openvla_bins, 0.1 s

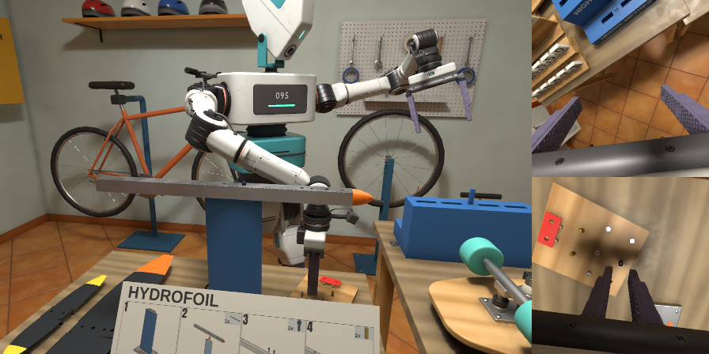R 120 281 832, -1 96 27, -20 27 -94, 26. L 542 -165 994, 22 98 0, -81 18 55, 128. Base. Camera 588, 1 -96 -27

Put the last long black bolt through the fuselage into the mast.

128 128 128 128 128 128 51 128 128 128 128 128 128 255 128 128 128
